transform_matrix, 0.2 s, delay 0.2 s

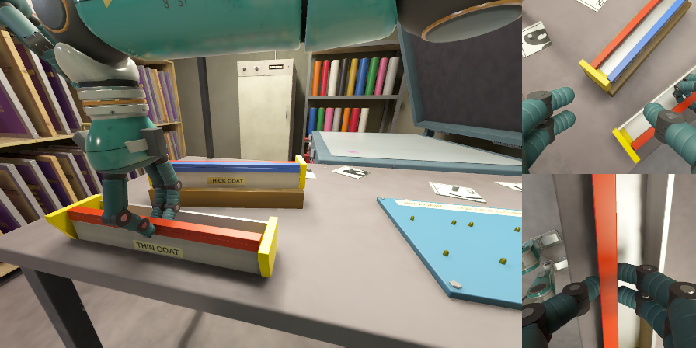R 432 154 59, 5 -4 -100, 97 -22 5, 8, tips 0 -14 144, 12 12 146, -12 12 146. L 542 294 255, 37 -42 -83, -80 -60 -5, 60, tips 0 39 145, 12 -38 147, -12 -38 146. Base. Head 0 20. Camera 201 0 216, 94 0 -34, 0 -100 0
right matrix: 0.220 0.975 0.045 0.432 0.975 -0.218 -0.043 0.154 -0.032 0.053 -0.998 0.059; gripper: 0.008; thumb: 0.000 -0.014 0.144; index: 0.012 0.012 0.146; middle: -0.012 0.012 0.146
left matrix: 0.473 -0.800 0.368 0.542 -0.684 -0.597 -0.420 0.294 0.555 -0.053 -0.830 0.255; gripper: 0.060; thumb: 0.000 0.039 0.145; index: 0.012 -0.038 0.147; middle: -0.012 -0.038 0.146
base: 0.000 0.000 0.000
head: -0.002 0.349

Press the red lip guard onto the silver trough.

right matrix: 0.211 0.976 0.054 0.431 0.977 -0.210 -0.033 0.155 -0.021 0.060 -0.998 0.053; gripper: 0.000; thumb: 0.000 0.014 0.128; index: 0.012 -0.011 0.134; middle: -0.012 -0.012 0.133
left matrix: 0.474 -0.800 0.368 0.542 -0.684 -0.597 -0.420 0.294 0.555 -0.053 -0.830 0.255; thumb: 0.000 0.040 0.145; middle: -0.012 -0.038 0.147
head: -0.003 0.349
